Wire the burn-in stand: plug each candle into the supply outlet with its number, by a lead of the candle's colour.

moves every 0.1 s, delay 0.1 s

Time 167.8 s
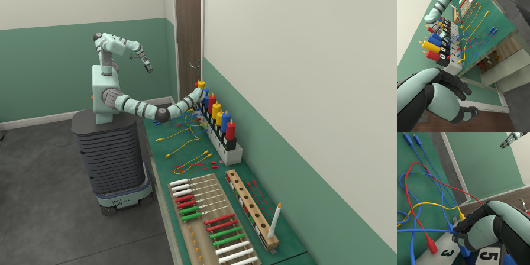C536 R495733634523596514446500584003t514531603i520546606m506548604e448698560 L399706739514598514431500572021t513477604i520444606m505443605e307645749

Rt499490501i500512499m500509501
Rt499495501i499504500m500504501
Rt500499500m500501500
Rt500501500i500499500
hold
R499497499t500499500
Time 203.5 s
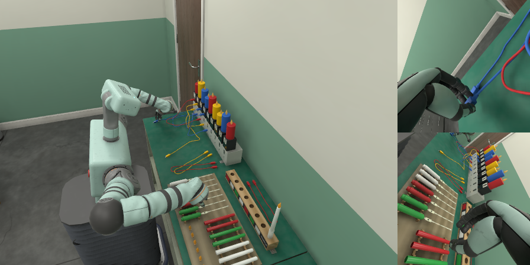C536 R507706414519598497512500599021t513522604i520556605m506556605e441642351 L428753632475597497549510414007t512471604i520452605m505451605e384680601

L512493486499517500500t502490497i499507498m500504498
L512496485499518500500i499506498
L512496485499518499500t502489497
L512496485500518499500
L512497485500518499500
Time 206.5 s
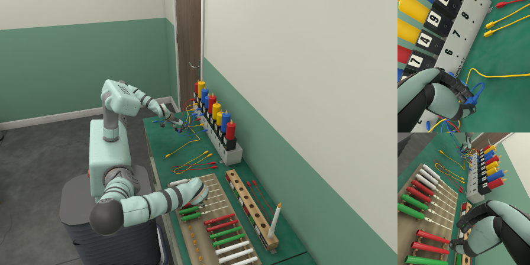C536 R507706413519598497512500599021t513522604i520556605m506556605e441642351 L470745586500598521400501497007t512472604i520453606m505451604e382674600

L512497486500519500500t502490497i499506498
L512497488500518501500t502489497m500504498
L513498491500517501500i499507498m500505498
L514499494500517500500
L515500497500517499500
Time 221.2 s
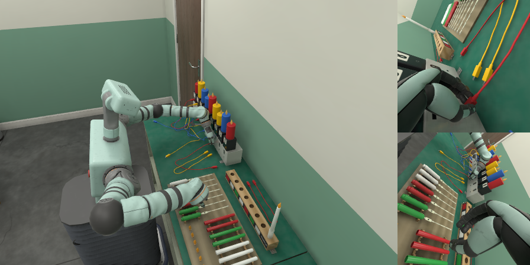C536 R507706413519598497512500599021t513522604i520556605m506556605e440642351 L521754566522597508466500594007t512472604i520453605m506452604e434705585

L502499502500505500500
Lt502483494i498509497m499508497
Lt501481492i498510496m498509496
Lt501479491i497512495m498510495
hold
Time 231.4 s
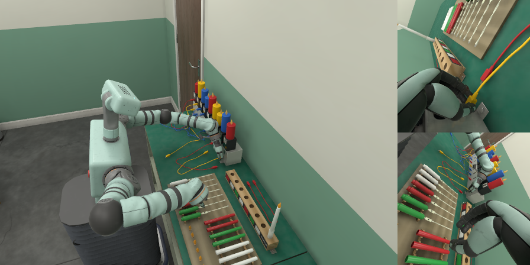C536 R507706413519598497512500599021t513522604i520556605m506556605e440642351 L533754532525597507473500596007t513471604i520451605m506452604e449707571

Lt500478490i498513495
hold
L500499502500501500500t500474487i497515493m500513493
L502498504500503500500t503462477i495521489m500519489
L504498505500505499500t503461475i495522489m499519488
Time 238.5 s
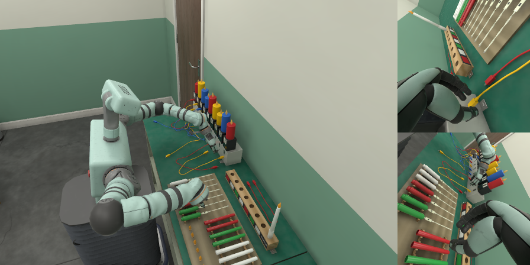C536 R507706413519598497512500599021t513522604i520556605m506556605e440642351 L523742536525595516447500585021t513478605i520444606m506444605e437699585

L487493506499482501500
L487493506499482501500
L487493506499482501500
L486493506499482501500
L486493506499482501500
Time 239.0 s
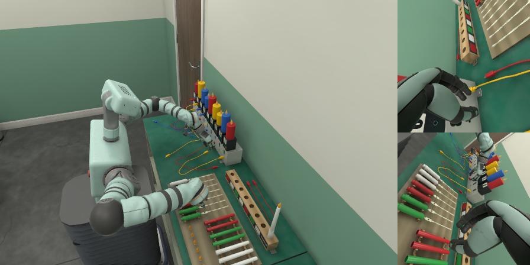C536 R507706413519598497512500599021t513522604i520556605m506556605e441642351 L516739539518596522422500562021t513478605i520444606m506444605e432695589

L487493507499482501500
L487494507499483501500
L486494506499483501500
L486493506499482500500
L487493506499482500500
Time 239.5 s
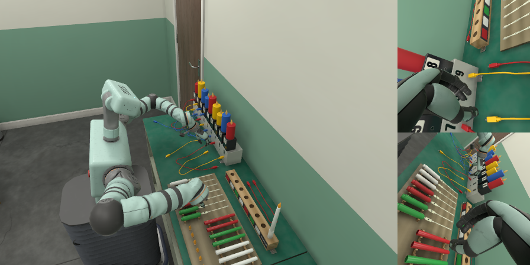C536 R507706413519598497512500599021t513522604i520556605m506556605e441642351 L508736543508597524406500533021t513478605i520444606m506444605e429692592

L487493507499482501500
L487492507499482501500
L487493506499482500500
L487493507500482500500
L486493507499482500500
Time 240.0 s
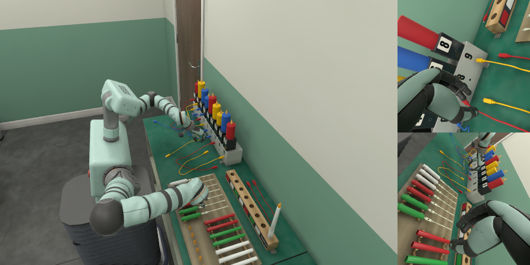C536 R507706413519598497512500599021t513522604i520556605m506556605e441642351 L501733547500597524400500499021t513478605i520444606m506444605e428688592

L486493507499482500500
L486493507499482500500
L487493506499483500500
L487493506499483500500
L486494507499482500500
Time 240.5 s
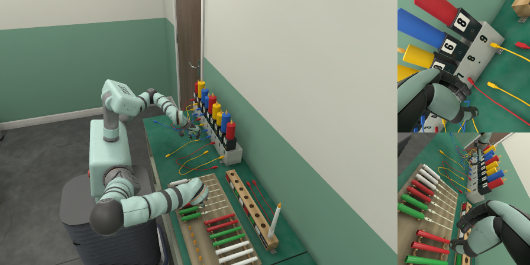C536 R507706413519598497512500599021t513522604i520556605m506556605e441642351 L494729550493598521406500466021t513478605i520444606m506444605e428683593

L487493507499482500500
L488493506500484500500
L490495505500488500500
L493496503500492500500
L496498502500496500500
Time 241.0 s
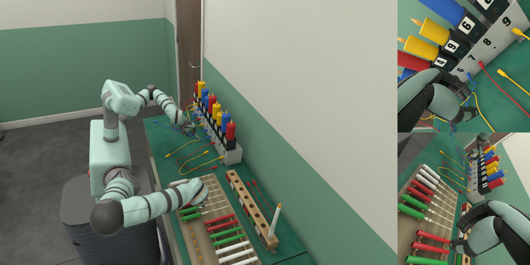C536 R507706413519598497512500599021t513522604i520556605m506556605e441642351 L487727554488598516421500438021t513478605i520444606m506444605e429676592

hold
hold
hold
B498497500
B493490500
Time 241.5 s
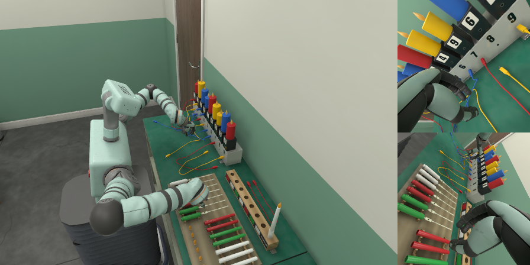C536 R507706413519598497512500599021t513522604i520556605m506556605e440642351 L487727554487598516422500437021t513478605i520444606m506444605e429676591

L499497498 B485480500
B477470501
L497495493 B470462501
B466456501
B463453501
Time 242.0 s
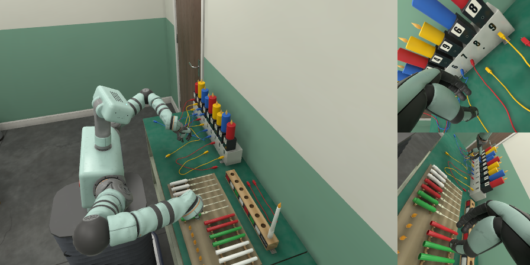C536 R501706396520598497512500599021t513522604i520556605m506556605e435641337 L480727537487598516423500437021t513478605i520444606m506444605e424675577

B462452501
B464453500
B468457500
B472464500
B478472501
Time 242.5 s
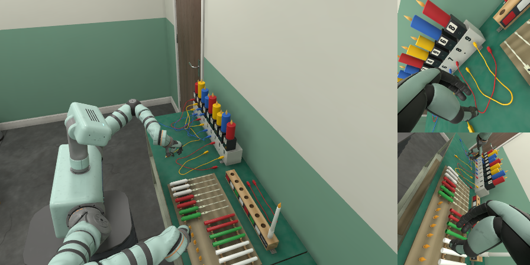C536 R490706363519598498512500599021t513522604i520556605m506556605e424642302 L469726504487598516423501437021t513478605i520444606m506444605e411676542

B486481501
B494492500
hold
hold
hold
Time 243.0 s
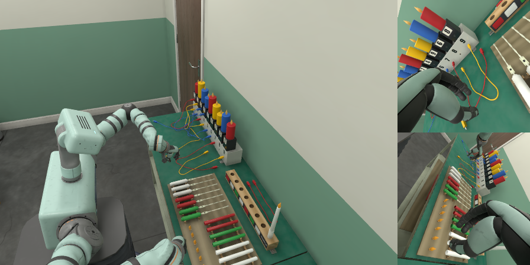C536 R488706359519598497512500599021t513522604i520556605m506556605e422642296 L467727499487598516423500436021t513478605i520444606m506444605e408676537

hold
hold
hold
hold
hold
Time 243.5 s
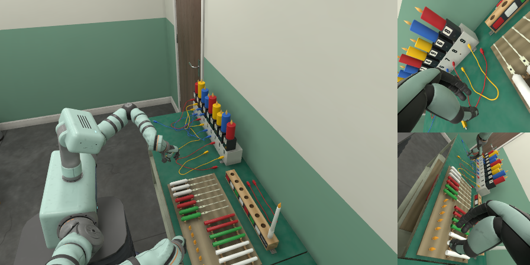C536 R488706358519598498512500599021t513522604i520556605m506556605e422642296 L467727499487598516423500436021t513478605i520444606m506444605e409676536

L499500504500497500500
L497501506500494499500
L496503510501490499500
L496504515501486500500
L496506518501483499500
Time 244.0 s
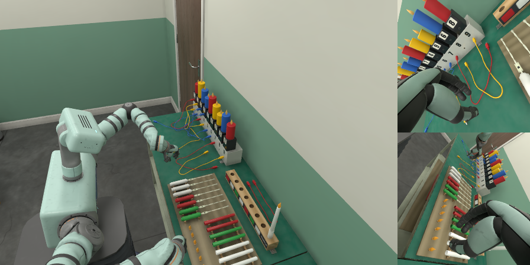C536 R488706358519598497512500599021t513522604i520556605m506556605e422642296 L466728503486598515433501426021t513478605i520444606m506444605e409675537

L496506519501483499500
L496506519501483499500
L495506519501482499500
L495506519501482500500
L496506519501483500500
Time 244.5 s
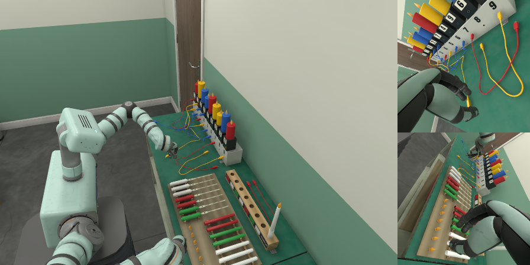C536 R488706358519598497512500599021t513522604i520556605m506556605e422642296 L464732513483598511459503409021t513478605i520444606m506444605e408673537

L496506519501483499500
L495506519501482499500
L495506518501483500500
L496506518501483500500e507493495
L496506518502483500500e509482492
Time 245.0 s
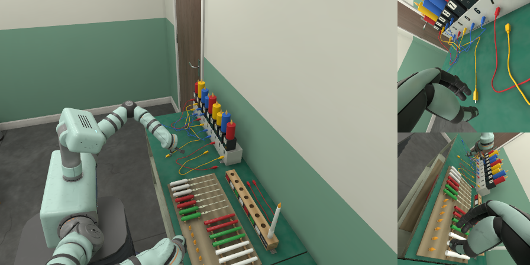C536 R488706358519598497512500599021t513522604i520556605m506556605e422642296 L462737524480598506494505400021t513478605i520444606m506444605e409671536

L496506519502483500500e512479489
L496506519501482500500e511480489
L495506519501482500500e512486489
L495505519501483500500e512491490
L495505519501483500500e512493490
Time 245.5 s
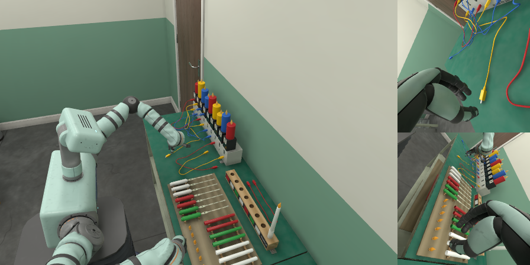C536 R488706358519598497512500599021t513522604i520556605m506556605e422642296 L460741533479598502524507403021t513478605i520444606m506444605e414663531

L496506519501483500500e511496491
L496506519502483500500e512502492
L496506518502483500500e511504493
L495506518501483500500e511507494
L495510515501486501500e510511495
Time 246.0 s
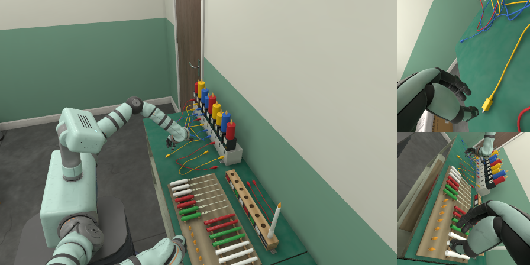C536 R488706358519598497512500599021t513522604i520556605m506556605e422641296 L459745544479598497555509417021t513478605i520444606m506444605e419661527

L495511511501490501500e509513497
L495512506500494500500e505511499
L496509502
hold
L498500499501500500500
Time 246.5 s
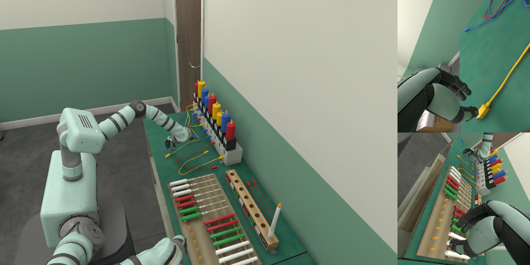C536 R488706358519598497512500599021t513522604i520556605m506556605e421642296 L457751548478597494565510425021t513478605i520444606m506444605e422666526

hold
L499499500500500500500
L499500500
L497506500499499500500
L495513499499497500500
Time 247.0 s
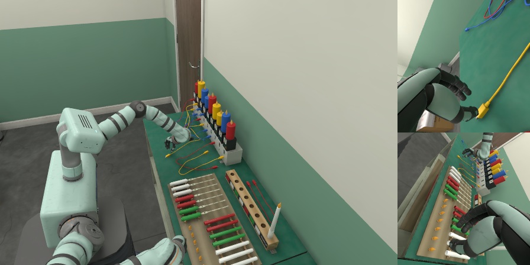C536 R488706358519598497512500599021t513522604i520556605m506556605e422642296 L457752548478597494566510425021t513478605i520444606m506444605e422666526

L494520498499496499500
L493524498499496499500
L494519498499497499500
L497510499
L498503500
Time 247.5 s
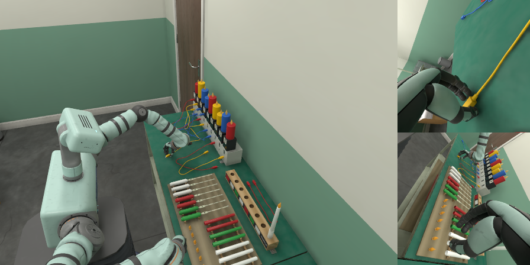C536 R488706358519598497512500599021t513522604i520556605m506556605e422642296 L454762547480598491570508429021t513477605i520444606m506444605e423673526

L497503500t500495500i500506500m500505500
L498503500500500501500
Li500507500m500505500
Lt500495500m500504500
Lt501493498i499504498m500503498
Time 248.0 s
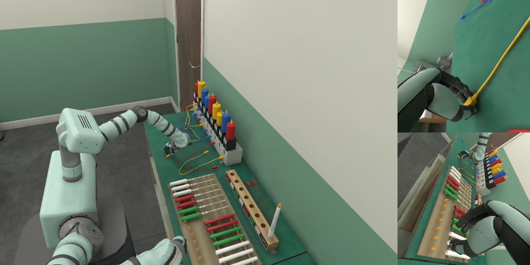C536 R488706358519598498512500599021t513522604i520556605m506556605e422642296 L455762546480598491571508430012t513474605i520450606m506449605e424673526

Lt501484495i499508497m499507497
Lt503477490i498511495m499510495
Lt503477491i498511496
L497500502
L497496501t504478491i498511496m500510496e503497497
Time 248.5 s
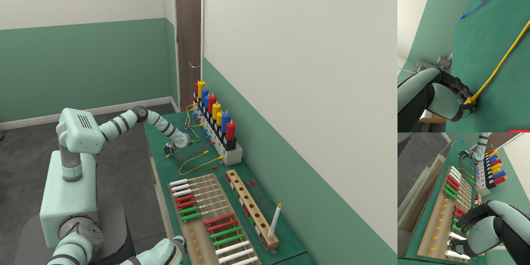C536 R488706358519598498512500599021t513522604i520556605m506556605e422642296 L455762546480598491571508430006t512471604i520452605m505451604e424673526

L497488501e501490497
L499477500500502500500t503483493i498509496m499508496e498484499
L500473498500506500500t502489496i499506498m499505498
L501475496500510500500t501491497i499505498m499504498
L502481495500514500500
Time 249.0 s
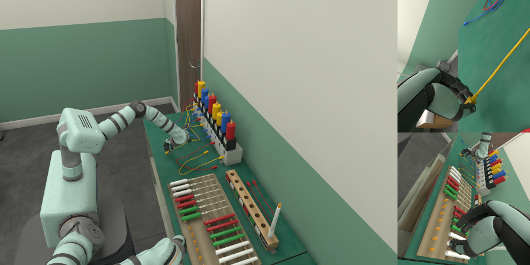C536 R488706358519598497512500599021t513522604i520556605m506556605e422642296 L454753546479598492566508425007t513471604i520452605m505451605e422666526

L502488494500517500500t502488497i499506498m500505498
L502492495499517499500t502485495i499508497m500506497
L502493495499517499500t502482493i498509496m499508496
L502494494499518500500t502486495i498507497m499506497
L503494494499518500500t501490497i499505498m499504498
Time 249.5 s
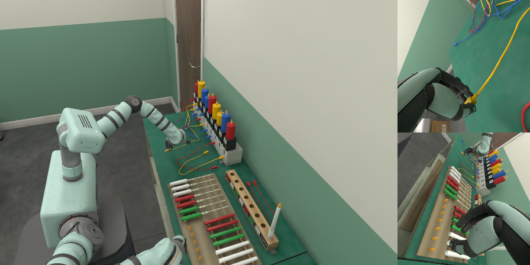C536 R488706358519598497512500599021t513522604i520556605m506556605e422642296 L456748544479598498539507408007t513471604i520452605m505451605e417660528

L502494494499517499500t501489496i499506498m500505498
L502494494500517499500t501488496i499507498
L502494495500518500500
L502494495499518500500
L502494494499517500500
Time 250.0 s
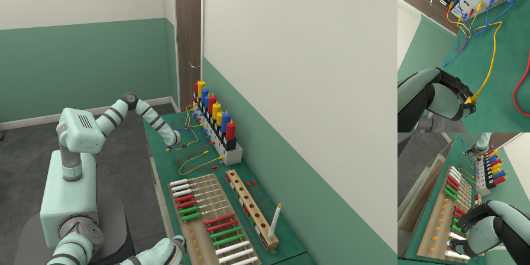C536 R488706358519598497512500599021t513522604i520556605m506556605e422642296 L458746541479598505506506400007t513471604i520451605m505451605e413657530

L502495494499517500500e487504509
L502495494499518500500e484506511
L502494495499518499500e485504509
L502494495499517500500t501489497
L502494495499517500500i499506498
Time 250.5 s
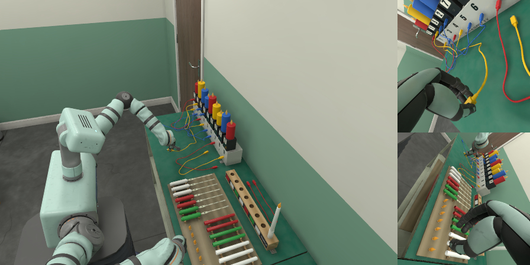C536 R488706358519598497512500599021t513522604i520556605m506556605e422642296 L460743538482598510472504404007t513471604i520451605m505451605e405658535

L502494494499518500500m500505498
L502494494499518500500t501490497m500504498
L502494495499517500500i499505498
L502494495499517500500t501491497
L502494494499518500500t501492497m500503498
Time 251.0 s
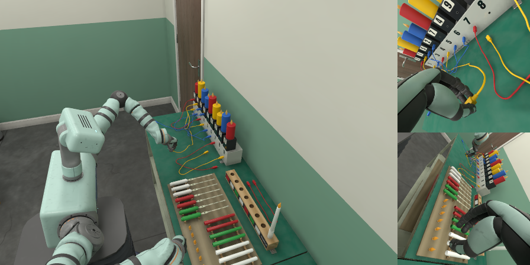C536 R488706358519598497512500599021t513522604i520556605m506556605e422642296 L462740535485598514442503419007t513472604i520452605m506451605e398658538

L501494494499518500500
L502494495500518500500t501490497m499504499
L502494494500517500500t501486496i499507498m499506498
L502494494499517500500t502484494i498508497
L502494495499518500500i498509497m500507497
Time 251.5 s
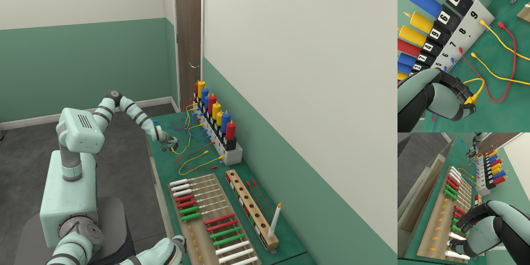C536 R488706358519598497512500599021t513522604i520556605m506556605e422642296 L463738532490598518418502443007t513471604i520452605m505451605e390659540

L502494495499518500500t501486495i498508497
L501494495499517501500t501487496m500506497
L501495496500514501500
L501496497500510500500t501488496e498497499
L500497498499506500500t501488496i499507498m499505498
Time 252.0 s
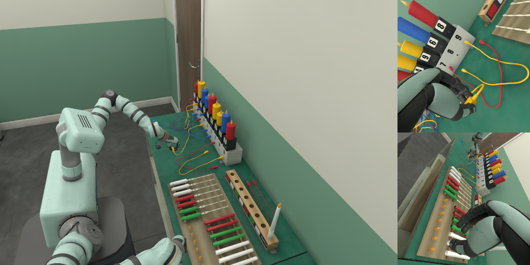C536 R488706359519598497512500599021t513522604i520556605m506556605e422642296 L465736529494598519405500470007t513471604i519452605m506452604e384659541

Lt501489496
L499498499i499506498
Lt501490497m500504498
hold
Lt501489497
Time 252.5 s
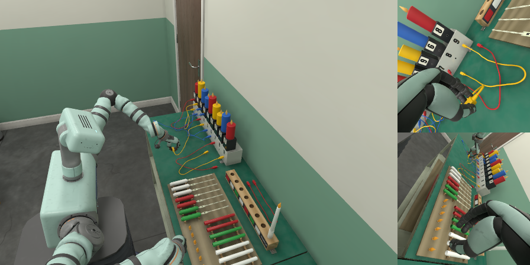C536 R488706358519598497512500599021t513522604i520556605m506556605e422642296 L465735529495598519404500473007t513472604i519452605m505452604e383658541

hold
L499499499
hold
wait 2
Lt501490497m499504499 B504505500
B512515500
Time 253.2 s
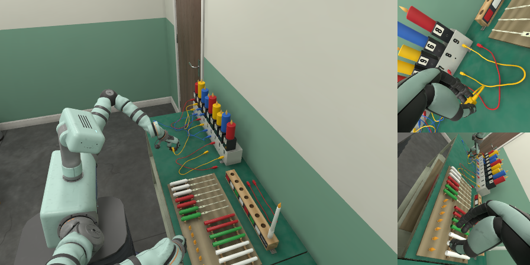C536 R488706359519598497512500599021t513522604i520556605m506556605e422642296 L465735529495598519404500473007t513472604i519452605m506451604e384658541

L500501503500500500500i500505498 B520525500
Lt500491497 B527534501
B533541501
L500500502m500504498 B537546501
B539548501
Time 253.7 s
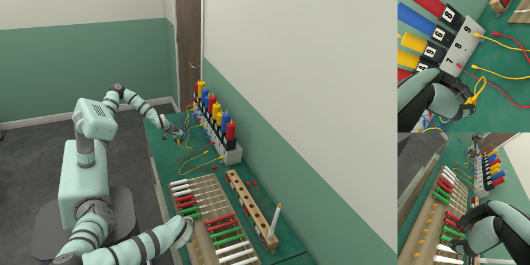C536 R496706380519598497512500599021t513522604i520556605m506556605e429642314 L473736550495598519404500473008t512472604i520452605m505451605e390658559

Lt501490497 B538548501
Lt501489497 B536545501
Lm500505498 B532540501
Lt502489497 B526533501
B519524500
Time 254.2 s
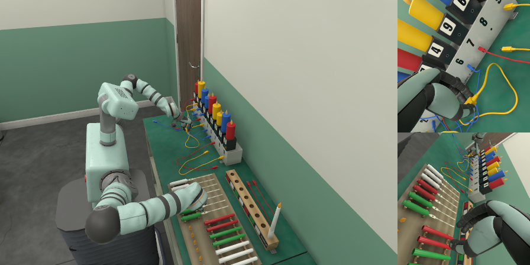C536 R507706410519598497511501599021t513522604i520556605m506556605e440642344 L483736580494598518404500472007t512472604i520452605m505451605e400658589

B511514500
Lt501491497m500504498
hold
hold
hold
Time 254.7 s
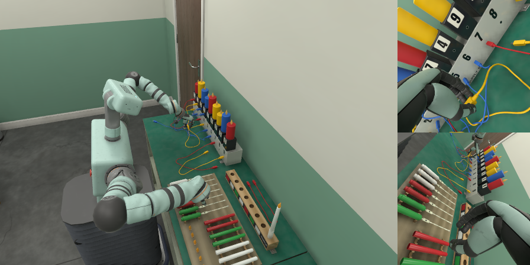C536 R508706415520598498511500599021t513522604i520556605m506556605e442642353 L484735585495598519404500472008t512472604i521452605m506451605e403658597

Lt501490497m499505498
Lt501489497
Li498506498
hold
hold
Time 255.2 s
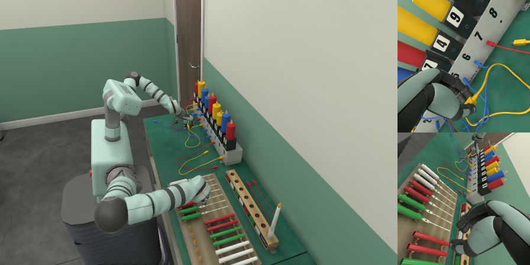C536 R509706416519598497511500599021t513522604i520556605m506556605e443642353 L485736586494598519404500472007t512472604i520452605m505451605e403658597

hold
L501499500500503500500
L502498499500506500500t502490497i499505498
L503497499500510500500t501491497m500504498
L505497498500513500500
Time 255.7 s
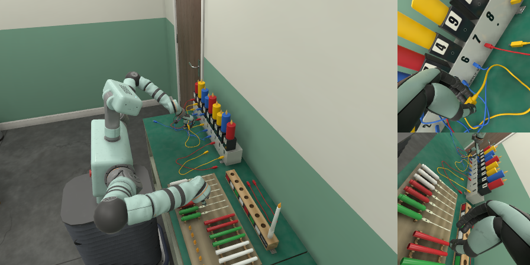C536 R509706415519598497511500599021t513522604i520556605m506556605e443642353 L486735585496598519402500479007t513472604i520452605m505451605e403658597

L505497497500515500500
L506497497500517500500t501489497m500505498
L506497498500517500500t502488496i499506498
L506497498500517499500t502487496
L507497498500517499500m499506497
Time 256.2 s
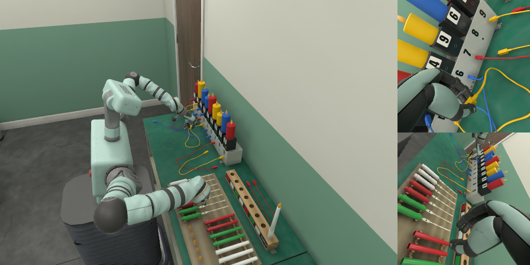C536 R509706415519598497511500599021t513522604i520556605m506556605e443642353 L490734584502598520401500512007t513472604i520452605m506451605e402658597

L507497498500517500500t501488496
L506497498500517500500
L506497498500517500500
L507497498500517500500
L507497498500517499500t501487496
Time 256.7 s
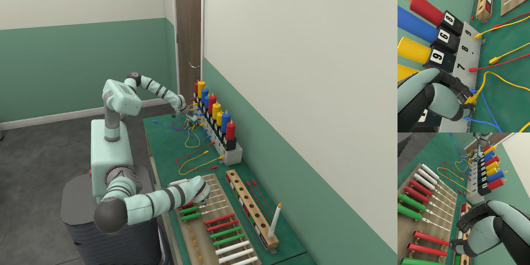C536 R508706415519598498511500599021t513522604i520556605m506556605e443642353 L494734583507598518408500540007t513472604i520452605m505452605e404658597

L507496497500517499500
L506496497501517500500t501486495i499508498
L506497498501517500500t502484494i499508497m499507496
L506497498500517500500t501486495i499507497m500506497e512509500
L507497497500517500500e513507499
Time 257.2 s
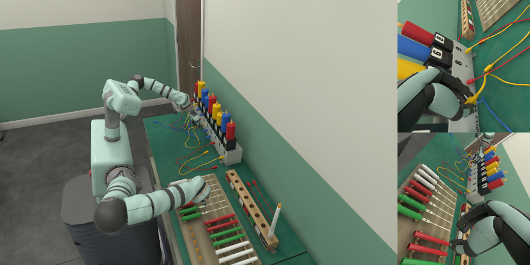C536 R508706415519598497511500599021t513522604i520556605m506556605e443642353 L498733582513598515426499567007t513471604i520452605m505452604e408663598

L507497497500517499500e515509499
L506497497500517499500t502484494i498508497m499507497
L506497498500517500500t502483494m499508497
L507497498500516500500t502484495m499507497e516515498
L508497498500516500500t502486495i499507498e517516497
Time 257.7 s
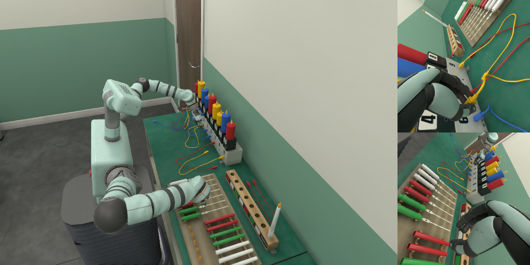C536 R508706415519598497511500599021t513522604i520556605m506556605e443642353 L503732580517598510451500587007t513471604i520452605m505451605e415667597

L509498500500513500500t502485495i499508498e518516496
L511500502500509500500e518516495
L511501503501505500500t501486495i498507497e516514495
L508500502t501489497i498506498m500505498e512509496
L504499501t501493498i499504499m500503499
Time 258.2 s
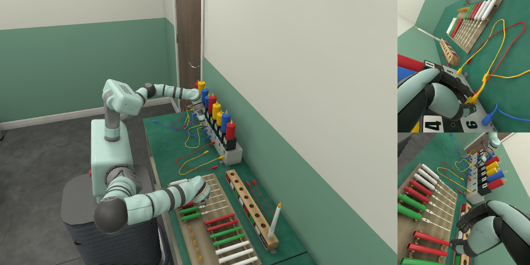C536 R509706415519598497511500599021t513522604i520556605m506556605e443642353 L509732581518598507468500595007t513471604i520452605m505451605e424676595

Lt501495499i499503499
Lm499502499
Lt500496499i499502499
Li500502499m500502499
L503498501
